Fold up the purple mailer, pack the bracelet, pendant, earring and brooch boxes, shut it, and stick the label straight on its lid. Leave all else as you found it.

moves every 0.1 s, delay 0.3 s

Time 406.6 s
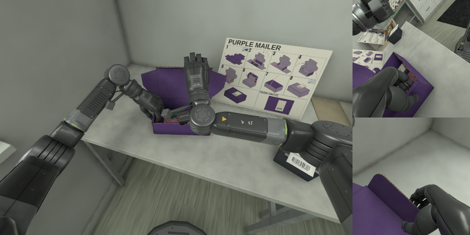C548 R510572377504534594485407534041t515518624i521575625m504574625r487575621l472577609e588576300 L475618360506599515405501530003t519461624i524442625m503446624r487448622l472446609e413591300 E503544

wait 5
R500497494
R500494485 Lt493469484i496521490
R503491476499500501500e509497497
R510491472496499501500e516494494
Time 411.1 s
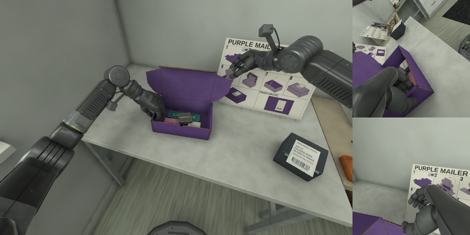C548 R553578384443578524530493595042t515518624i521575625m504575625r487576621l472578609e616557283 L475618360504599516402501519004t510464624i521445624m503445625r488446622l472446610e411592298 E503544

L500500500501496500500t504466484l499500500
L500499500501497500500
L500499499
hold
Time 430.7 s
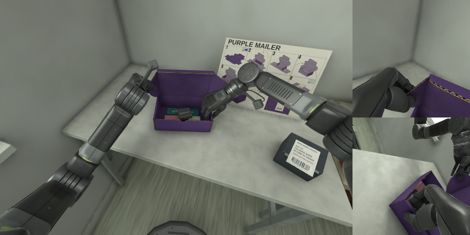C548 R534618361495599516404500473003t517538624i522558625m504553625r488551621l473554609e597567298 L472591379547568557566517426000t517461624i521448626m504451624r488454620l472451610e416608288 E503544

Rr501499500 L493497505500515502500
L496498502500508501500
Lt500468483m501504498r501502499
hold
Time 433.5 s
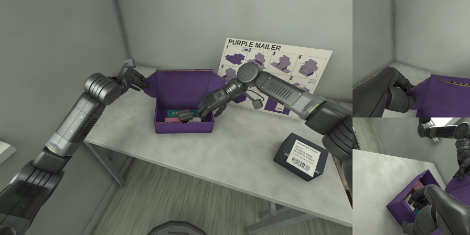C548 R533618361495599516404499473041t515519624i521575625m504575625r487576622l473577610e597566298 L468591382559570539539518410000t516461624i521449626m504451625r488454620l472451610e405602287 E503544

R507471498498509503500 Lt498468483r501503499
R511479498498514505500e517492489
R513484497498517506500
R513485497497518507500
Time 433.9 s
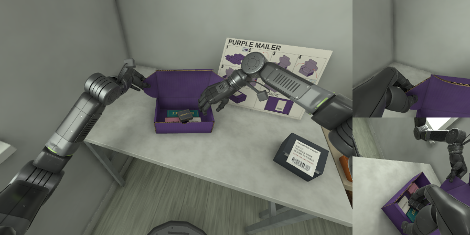C548 R534606361495599516403498477041t515519624i521575625m504575625r487576622l473577610e600562297 L468591382559570539539518410000t516461624i521449626m504451625r488453620l472451610e405602287 E503544

R513485497497518507500
R513485497497518506500
R513485497498518506500
R512485497498518506500
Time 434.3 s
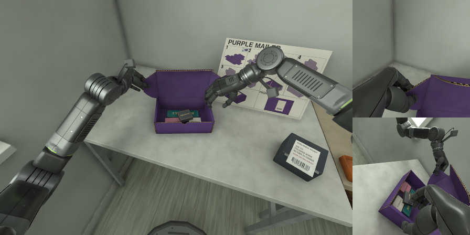C548 R539599361489598514401489502041t515519624i521575625m504575625r487576622l473577610e609560290 L468591382559570539539518410000t516461624i521449626m504451625r489453620l472451610e405602287 E503544

R512486497497518506500
R512486497497518507500e515492484
R511487499497518507500
R510488500497518507500
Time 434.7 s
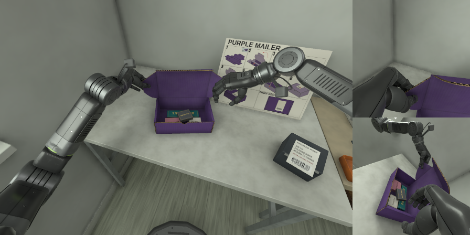C548 R544594360485598514406481528041t515519624i521575625m504575625r487576622l473577610e616559283 L468591382559570539539518410000t516461624i521449626m504451625r489453620l472451610e405602287 E503544

R508489502496517508500
R507490504496517509500
R505492506496517509500
R503493507496516510500
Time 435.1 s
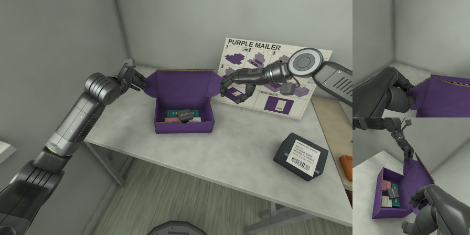C548 R549589360478597514419474552041t515519624i521575625m504575625r487576622l473577610e621556277 L468591382559570539539518410000t516461624i521449626m504451625r489453620l472451610e405602287 E503544

R502494509496516510500
R501495510495516510500
R500495510495515510500
R500495510496515511500
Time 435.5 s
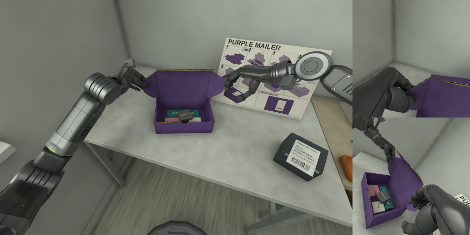C548 R551585363468594514438468572041t515519624i521575625m504575625r487576622l473577610e623556275 L468591382559570539539518410000t516461624i521449626m504451625r489453620l472451610e405602287 E503544

R500495509496516511500
R501495509495516510500
R501495509495516510500e499495502 Lt498468484m500503499r500504498
R500496510495516511500e499495502
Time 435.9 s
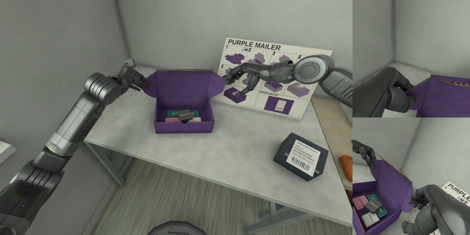C548 R551584368457589516461466585041t515519624i521575625m504575625r487576622l473577610e623556274 L468591382559570539539518410000t516461624i521449626m504451625r489453620l472451610e405602287 E503544

R500495510496516511500
R500495509496516510500
R500495509495516510500 Lr501505497
R500495509495516511500
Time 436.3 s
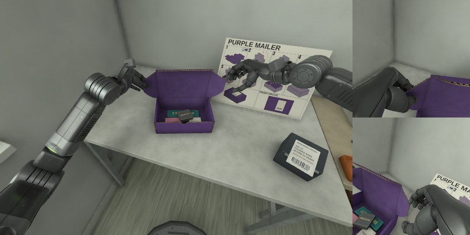C548 R551582373449583520486469594041t515519624i521575625m504575625r487576622l473577610e623554275 L468591382559570539539518410000t516462624i521449626m504450625r488454620l472451610e405602287 E503544

R500496509495515511500
R500496508496514509500
R500496506497511507500
R499496504498508506500
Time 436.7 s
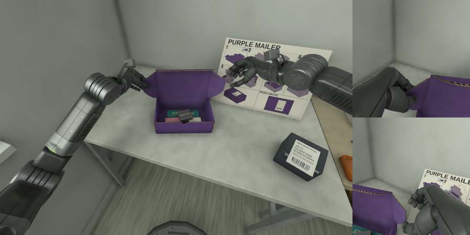C548 R551580377442577527512475596041t515519624i521575625m504575625r487576622l473577610e622556276 L468591382559570539539518410000t516462624i521449626m504451625r488454620l472451610e405602287 E503544

R500498502499505503500
hold
hold
hold
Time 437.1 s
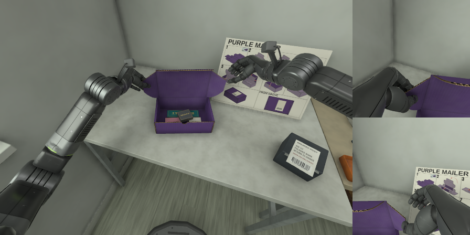C548 R551579380439572533528481594041t515519624i521575625m504575625r487576622l473577610e620557278 L468591382559570539539518410000t516462624i521449626m504451625r488454620l472451610e405602287 E503544

hold
hold
R499499498
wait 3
R494506501
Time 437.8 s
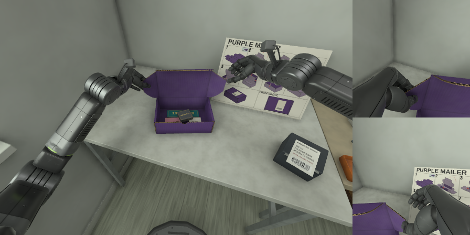C548 R551579380439572533529481594041t515519624i521575625m504575625r487576622l473577610e620557278 L468591382559570539539518410000t516462624i521449626m504451625r488454620l472451610e405602287 E503544

R489513503501499500500
R486518504502499500500
R486518504
R486518503502500500500
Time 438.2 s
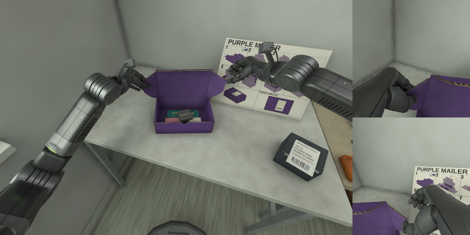C548 R548582381439572533529481594041t515519624i521575625m504575625r487576622l473577610e619559279 L468591382559570539539518410000t516462624i521449626m504451625r488454620l472451610e405602287 E503544

R487515503e493509507
R492509501
R497502500
hold
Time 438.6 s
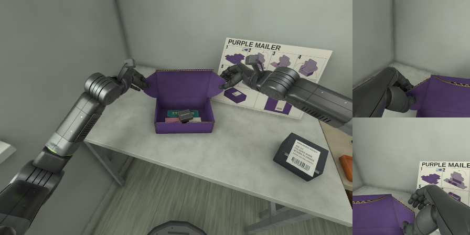C548 R543590382439571535528479594041t515519624i521575625m504575625r487576622l473577610e616564282 L468591382559570539539518410000t516462624i521449626m504451625r488454620l472451610e405602287 E503544

hold
Lt497468483i497523488m500502499
Rt500502500i500497500m500497500r500497500
Rt500505500i500495500m500495500r500495500l499497500
Ri500495500m500495500r500495500
Rt500504500i500495500m500495500r500495500l500497500
Rt500503500i500495500m500495500r500495500l500496500
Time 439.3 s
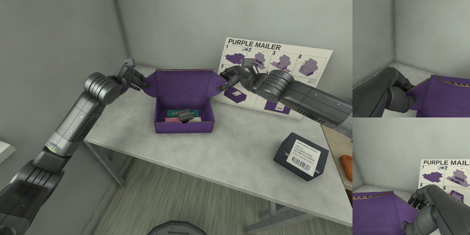C548 R542590383439571535528479593039t515520624i521574625m504573625r487574622l473577610e616564282 L468591382559570539539518410000t515462624i521449626m504451625r488454620l472451610e405602287 E503544

Rt500503500i500495500m500495500r500495500
Ri500495500m500495500r500495500l500496500
Rt500503500i500495500m500495500r500495500l500495500
Rt500503500i500495500m500495500r500495500l500495500
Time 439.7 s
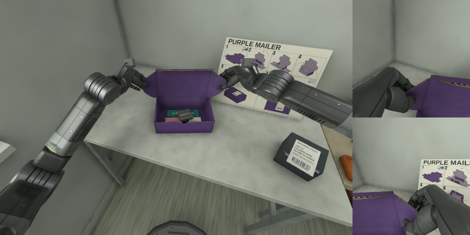C548 R542590383439571535528479593027t515525624i521567625m504566625r488568622l472572610e616564282 L468591382559570539539518410000t515462624i521449626m504451625r488454620l472451610e405602287 E503544

Rt500503500i500495500m500495500r500495500l500494500
Rt500503500i500495500m500495500r500495500l500494500
Rt500504500i500495500m500495500r500495500l500494500
Rt500504500i500494500m500495500r500495500l500494500
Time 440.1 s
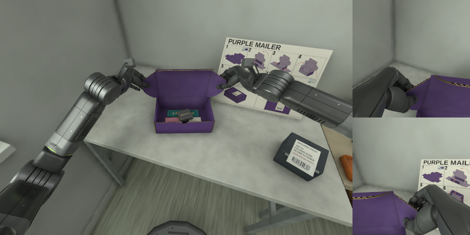C548 R542590383439571535528479593017t515528624i521561626m504560625r488561622l472567610e616564282 L468591382559570539539518410000t515462624i521449626m504451625r488454620l472451610e405602287 E503544

Rt500504500i500494500m500495500r500495500l500494499
Rt500504501m500496500r500495500l500494499
Rt500504500i500499499l500495500
R499499498t500505500 L501499498
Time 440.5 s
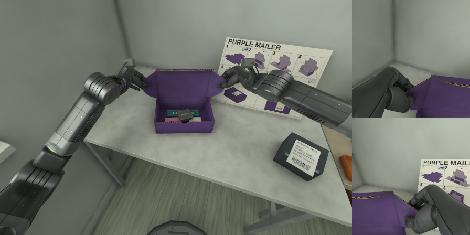C548 R542590383439571535528479593007t515532624i521555626m504554625r487555622l472559610e616564282 L468591382559570539539518410000t515462624i521449626m504451625r488454620l472451610e405602287 E503544

R496500494500504502500t500507498i500494498m500498499r500496500l500495500 L503499495501498499500
R494500491500510503500t501518493i499486495m501495497 L506500491502495499500r502506497
R491500489499514503500t503529486i498479491m501491495 L509500489501492498500
R488500489499516503500t504531484i497477489 L511500489500489498500
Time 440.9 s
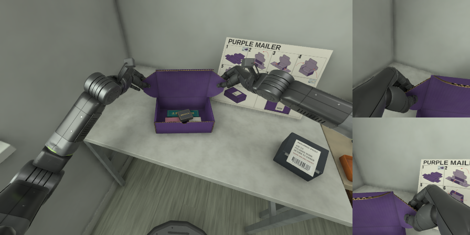C548 R542591382439571535529479593001t515536625i521554626m504551625r487551622l472553609e616565282 L468591381559570540539518410000t515462624i521449626m504451625r488454620l472451610e405602287 E503544

R486499491499517503500 L513499491499485498500i497525488r500503498
R485499493499518503500 L514499493499483498500
R484498495499517503500t503529485i497476488 L514499495499482498500
R483498495499517502500i497475488e475506520 L515499496499482498500e533503510
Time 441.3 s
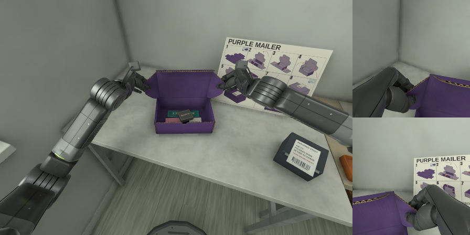C548 R541591379445569547549482585000t516539623i521553626m504549624r487547622l472549609e613571284 L470591378554569548552518416000t516461624i521448626m504451625r489456619l472451610e412607287 E503544

R482498496499517501500e472504522 L516499497499482498500
R482498497499518501500e468505523 L516499497499483499500
R482499497499518502500t502529485i498475488e466507522 L516500497499483499500i498525488r500500501
R482499497500516501500e467506520 L516500497500484499500t498469484r500498502
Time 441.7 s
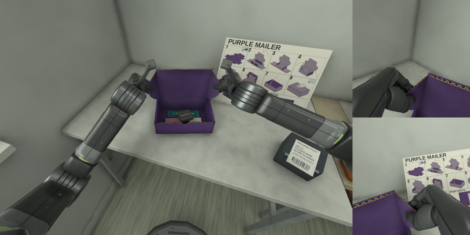C548 R537591378457568559571485569000t517539623i521554627m504549624r487547622l472549609e604574291 L473591377541568561573515434000t516461624i520447626m504451625r489457618l472451610e425609290 E503544

R486499498500509501500 L513500498500490499500
hold
Rt500528485
R492499498500498500500
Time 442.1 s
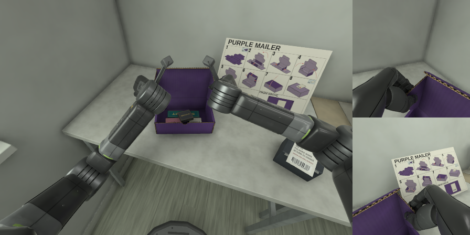C548 R534591378473568568587486548000t518539623i520555627m504549624r487547622l472549609e593576298 L477591377525568569588513455000t516460624i521446627m504451625r489456619l472451610e437608294 E503544

hold
hold
hold
R493503493504497501500 L508503495504503500500t496470485i498527487
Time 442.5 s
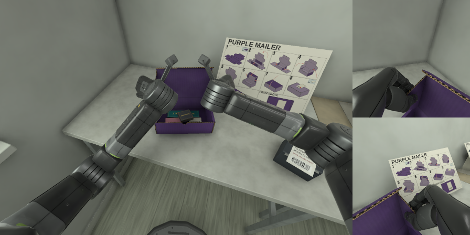C548 R533591378475568569588486546000t518539623i520555627m504549624r487547622l472549609e592576298 L477591377524568569589513457000t516460624i521446627m504451625r489455620l472451610e437608294 E503544

R492506488509497500500 L510506490508503501500
R492508486511497500500t499528486 L510508487510503501500
R492509487511497500500 L508509487511503501500
R493510486510497500500 L507510487511503501500
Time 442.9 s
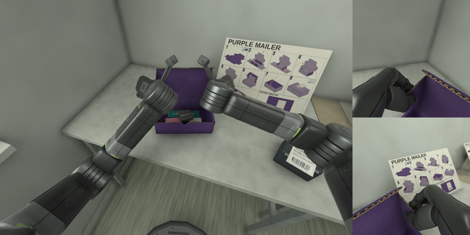C548 R534591376475565572588484545000t518539623i520555627m504549624r487547622l472549609e593578297 L478591376523566571589515457000t517460624i521445627m504450625r489455620l472451610e437610292 E503544

R493510486510497499500e503509493 L507510487510503501500
R493510487510497499500e502508494 L507510487510503501500t495472485i498530486m501503499
R493511487510497499500 L506511487511503502500
R494513488511496499500t498527486m500493496 L506513488511504502500
